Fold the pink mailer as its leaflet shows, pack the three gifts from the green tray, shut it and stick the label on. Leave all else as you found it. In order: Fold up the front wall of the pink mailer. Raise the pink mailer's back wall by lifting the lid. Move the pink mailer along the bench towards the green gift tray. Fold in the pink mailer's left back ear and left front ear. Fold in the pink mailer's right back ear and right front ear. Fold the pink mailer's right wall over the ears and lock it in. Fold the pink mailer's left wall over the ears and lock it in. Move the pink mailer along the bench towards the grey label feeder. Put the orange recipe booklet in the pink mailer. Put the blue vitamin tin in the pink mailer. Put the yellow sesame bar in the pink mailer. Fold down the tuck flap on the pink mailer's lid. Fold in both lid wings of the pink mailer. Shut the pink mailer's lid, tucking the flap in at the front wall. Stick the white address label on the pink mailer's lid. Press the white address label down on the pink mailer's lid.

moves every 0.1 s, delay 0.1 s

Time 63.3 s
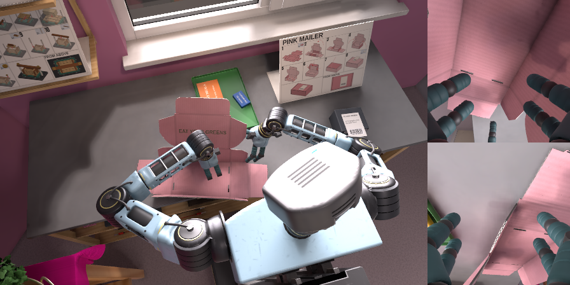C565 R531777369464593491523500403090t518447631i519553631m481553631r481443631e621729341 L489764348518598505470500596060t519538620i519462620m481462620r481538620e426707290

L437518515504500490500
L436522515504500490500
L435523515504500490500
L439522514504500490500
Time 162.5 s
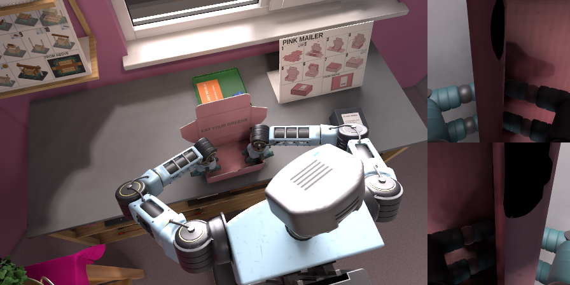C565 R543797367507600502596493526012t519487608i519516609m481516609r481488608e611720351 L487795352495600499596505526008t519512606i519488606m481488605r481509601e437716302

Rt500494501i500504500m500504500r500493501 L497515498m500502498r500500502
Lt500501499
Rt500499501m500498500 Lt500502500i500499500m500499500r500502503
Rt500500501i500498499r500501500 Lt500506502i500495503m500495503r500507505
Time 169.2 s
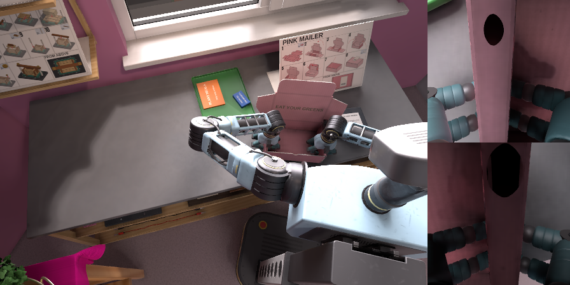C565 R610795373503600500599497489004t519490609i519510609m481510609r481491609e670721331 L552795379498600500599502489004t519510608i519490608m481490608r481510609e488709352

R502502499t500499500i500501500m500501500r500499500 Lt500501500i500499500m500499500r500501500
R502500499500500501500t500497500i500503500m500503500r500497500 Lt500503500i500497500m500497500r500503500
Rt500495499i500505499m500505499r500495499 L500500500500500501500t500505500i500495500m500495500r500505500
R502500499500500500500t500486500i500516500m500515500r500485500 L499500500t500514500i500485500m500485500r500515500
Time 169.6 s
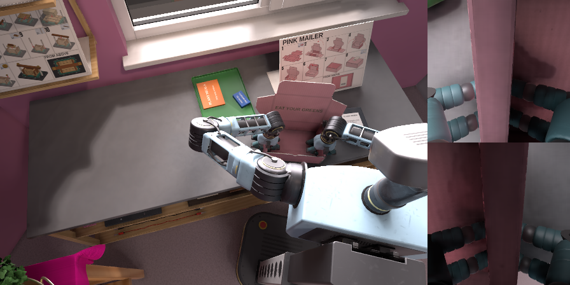C565 R610796373503600500599497489007t519488609i519512610m481512609r481488609e669721331 L552796379498600500599502489007t519511609i519488609m481488609r481512609e489709352

Rt500485500i500513500m500513500r500485500 Lt500515501i500486501
R502499499t500490501m500509501r500490501 Lt500510501i500490501m500490501r500510501
R502496499500500500500t500497500i500503500r500496500 L500496499t500503500r500504500
R501478499 L500478499i500499500m500499500
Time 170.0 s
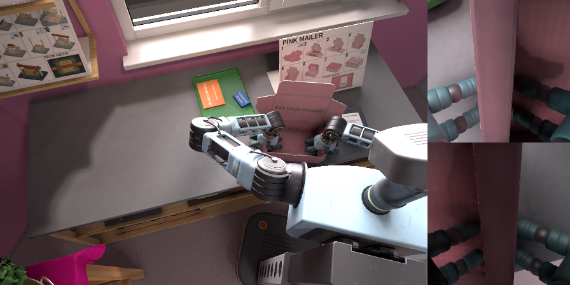C565 R610796373503600500599497489034t519475609i519525610m481524609r481475610e670721331 L551796379497600500599503489034t519525610i519475609m481475609r481525609e489710352

R500458499500500501500 L501458499500500499500
R499442499500500502500 L502442499500500498500
R501437497500500503500 L502435498500500497500t500503503i500497503m500497503r500503503
R515442492 L498433496503498498500t500515515i500483518m500483518r500517518
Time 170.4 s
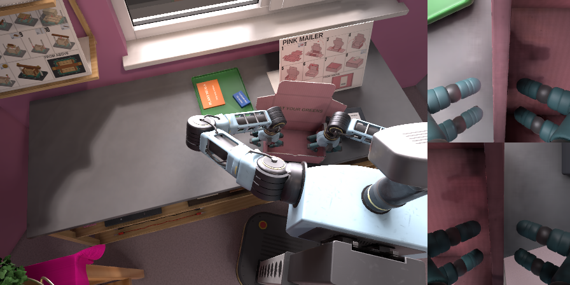C565 R610783373502600500599498489034t519475609i519525610m481525610r481475610e674716332 L551783379498600501599502489034t519525609i519475610m481475609r481525609e484703350

R531450485 L492434495506496499500t500526521i500477521m500477521r500523521
R544460479 L481444498509495501500t500522517
R552468475 L471457504510494501500i500486508m500486508r500514508
R556477472499500500500 L457477512510494502500t500505502i500492503m500492503r500508503
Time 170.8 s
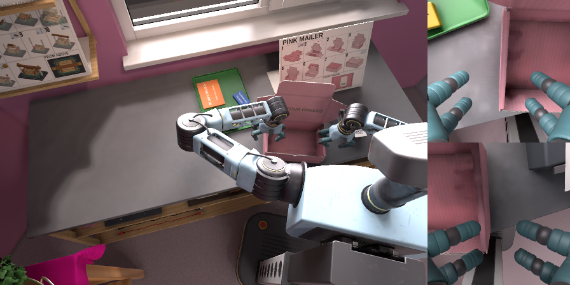C565 R618768370500600501599500489034t519475609i519525610m481525610r481475610e683711330 L549765379500600507600500492077t519548629i519455629m481455628r481545628e479697347

R559485471 L447493521510493501500i500495501m500495501r500505501
R560490471 L442503529510493502500
R558493472 L442506535511493502500
R542496479 L445507539511494502500
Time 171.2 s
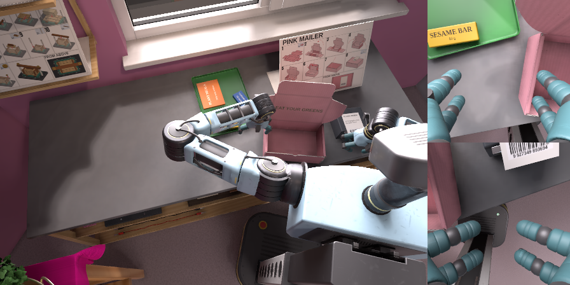C565 R636762361500600501599501489034t519475609i519525610m481525610r481475610e699706317 L534760385498598518600502500089t519553631i519448631m481448631r481552631e471690336

R524498487 L447508542511494502500
L454510548511494501500
L460512554512493501500
L466512558512493501500
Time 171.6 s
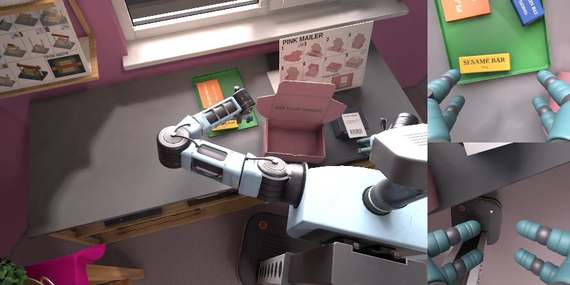C565 R647761355500600500599500489034t519475609i519525610m481525610r481475610e706703308 L517763399495596529600503507089t519553631i519447631m481447631r481553631e469687331

L470512560512493502500
L471512560512494502500
L472513560512494502500e516515527
L472513560512494501500
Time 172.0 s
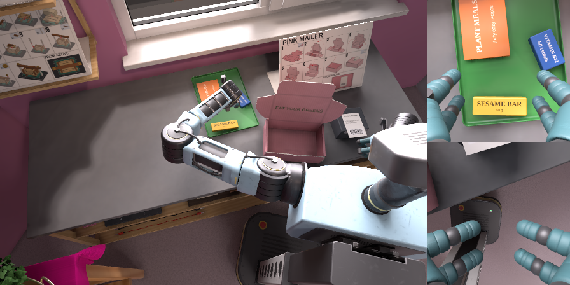C565 R647761356500600500599500489034t519475609i519525610m481525610r481475610e706703308 L506767419492592539599502515089t519553631i519447631m481447631r481553631e472691336

L472512561512494501500
L472512561512494501500
L473512557512494502500
R501500499 L481508541509495502500
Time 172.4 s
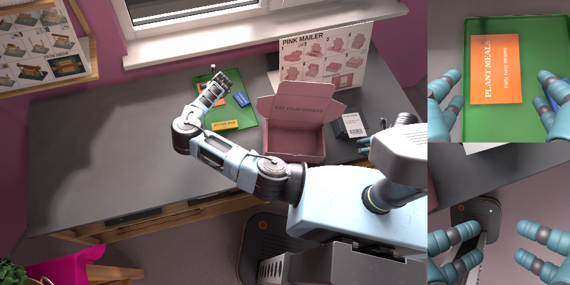C565 R647761356500600500599500489034t519475609i519525610m481525610r481475610e706703308 L495772442488586550597500523089t519553631i519447631m481447631r481553631e480698348

hold
hold
hold
hold
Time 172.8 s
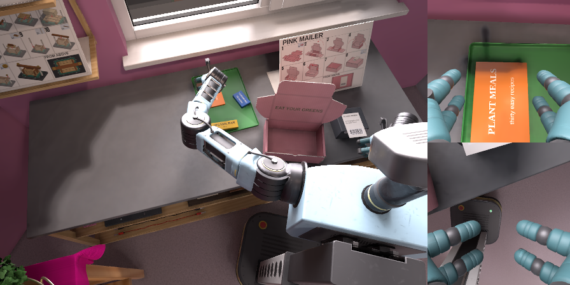C565 R647761356500600500599500489034t519475609i519525610m481525610r481475610e706703308 L491774450485582554596500527089t519553631i519447631m481447631r481553631e483700350

hold
hold
hold
R502499498 L502499499
hold
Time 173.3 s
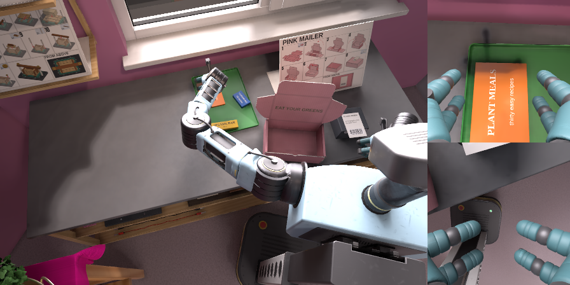C565 R647761356500600500599500489034t519475609i519525610m481525610r481475610e706703308 L492774451485582555596500527089t519553631i519447631m481447631r481553631e483700351

hold
R501500499
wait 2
Lt500501500i500499500m500499500r500501500
Lt500504500i500496500m500496500r500504500
Lt500509500i500491500m500491500r500509500
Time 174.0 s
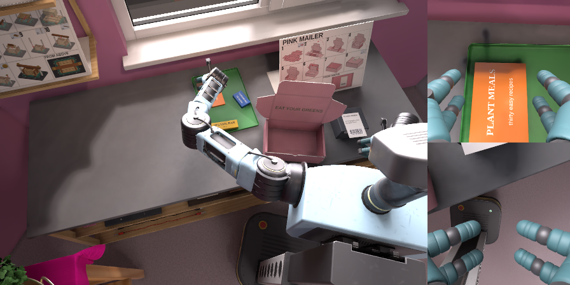C565 R647761355500600500599500489034t519475609i519525610m481525610r481475610e706703307 L492774451485582555596500527091t519554631i519446631m481446631r481554631e483700351

Lt500511500i500488500m500488500r500512500
Lt500509500i500490500m500490500r500510500
hold
hold
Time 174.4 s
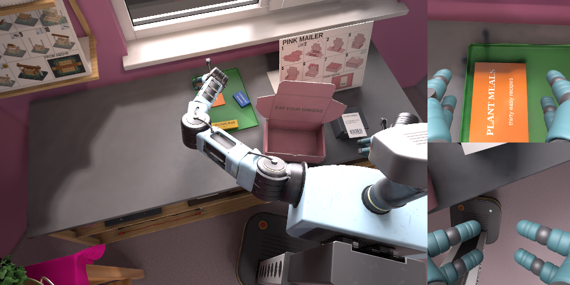C565 R647761355500600500599500489034t519475609i519525610m481525610r481475610e706703307 L492774451485582555596500527112t518565631i519435631m481435631r481565631e483700351

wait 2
L512519502501501500500
L522537505
L522541504500501500500
L515531502
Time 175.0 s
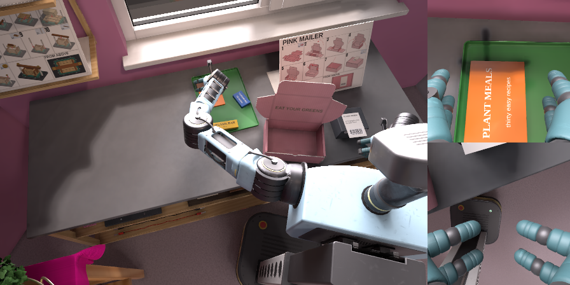C565 R647761355500600500599500489034t519475609i519525610m481525610r481475610e706703307 L494779451485582555597500526112t518566631i519434631m481434631r481566631e486703352

L509517500
L508507500
L509502501
L509499501
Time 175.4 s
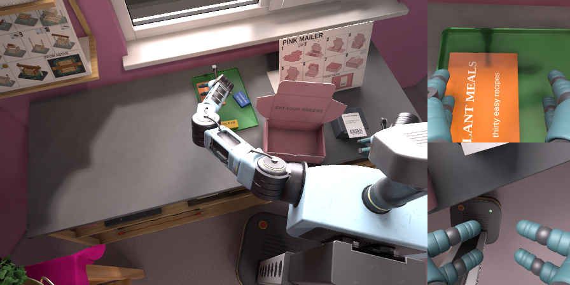C565 R647761355500600500599500489034t519475609i519525610m481525610r481475610e707703307 L499787452485582555597500526112t518566631i519434631m481434631r481566631e491707355

L506495501
L501490499
L490484496
L481481493
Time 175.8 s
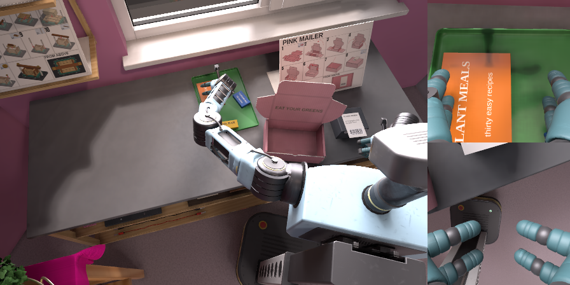C565 R647761356500600500599500489034t519475609i519525610m481525610r481475610e706703307 L500785453485582555597500526112t518566631i519434631m481433631r481566631e490706355

L483485494
hold
hold
hold
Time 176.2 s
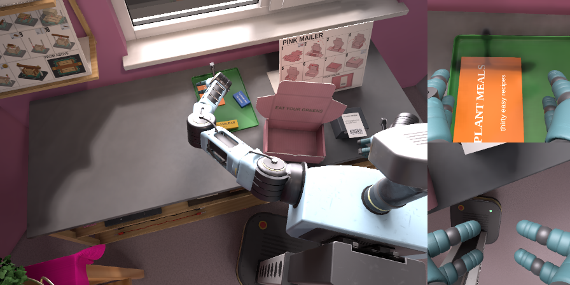C565 R647761355500600500599500489034t519475609i519525610m481525610r481475610e707703307 L495781451485582555597500526112t518566631i519434631m481434631r481566631e487704353

L500499499
hold
L499503498
L497510497500501500500
